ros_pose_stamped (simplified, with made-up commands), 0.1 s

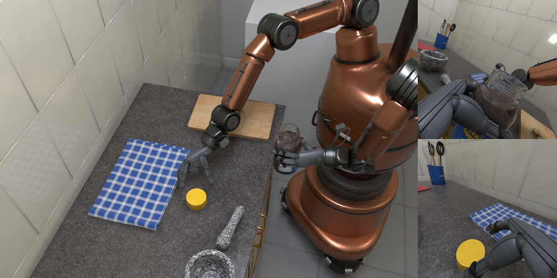R 726 -17 69, 28 60 -75, 90 -43 -1, 79, tips 13 -6 105, 20 85 106, 5 85 105, -9 34 55. L 454 65 158, 15 -96 -24, -99 -15 0, 77, tips 12 6 104, 17 -88 105, 3 -80 105, -11 -80 102. Camera 997 665 1106, -28 -59 -75, -88 48 -5
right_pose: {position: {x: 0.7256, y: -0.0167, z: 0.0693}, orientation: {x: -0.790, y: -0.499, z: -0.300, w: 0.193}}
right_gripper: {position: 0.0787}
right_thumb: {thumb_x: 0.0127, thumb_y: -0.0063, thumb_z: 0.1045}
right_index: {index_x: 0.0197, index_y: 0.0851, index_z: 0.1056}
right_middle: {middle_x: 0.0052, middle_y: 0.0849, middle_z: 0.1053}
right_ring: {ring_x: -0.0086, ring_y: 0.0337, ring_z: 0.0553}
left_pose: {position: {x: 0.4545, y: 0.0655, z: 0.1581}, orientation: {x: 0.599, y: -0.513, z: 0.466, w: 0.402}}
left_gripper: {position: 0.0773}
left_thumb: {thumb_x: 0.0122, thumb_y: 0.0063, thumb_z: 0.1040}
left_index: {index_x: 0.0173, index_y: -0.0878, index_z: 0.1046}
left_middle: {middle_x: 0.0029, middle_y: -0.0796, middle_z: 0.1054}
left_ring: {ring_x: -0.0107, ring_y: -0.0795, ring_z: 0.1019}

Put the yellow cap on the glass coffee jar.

right_pose: {position: {x: 0.7283, y: -0.0150, z: 0.0608}, orientation: {x: -0.790, y: -0.499, z: -0.300, w: 0.193}}
right_gripper: {position: 0.0785}
right_thumb: {thumb_x: 0.0127, thumb_y: -0.0058, thumb_z: 0.1045}
right_index: {index_x: 0.0197, index_y: 0.0850, index_z: 0.1056}
right_middle: {middle_x: 0.0052, middle_y: 0.0851, middle_z: 0.1053}
right_ring: {ring_x: -0.0087, ring_y: 0.0337, ring_z: 0.0552}
left_pose: {position: {x: 0.4544, y: 0.0657, z: 0.1588}, orientation: {x: 0.599, y: -0.513, z: 0.466, w: 0.402}}
left_gripper: {position: 0.0619}
left_thumb: {thumb_x: 0.0163, thumb_y: -0.0248, thumb_z: 0.1060}
left_index: {index_x: 0.0171, index_y: -0.0712, index_z: 0.1078}
left_middle: {middle_x: 0.0037, middle_y: -0.0692, middle_z: 0.1046}
left_ring: {ring_x: -0.0106, ring_y: -0.0789, ring_z: 0.1019}
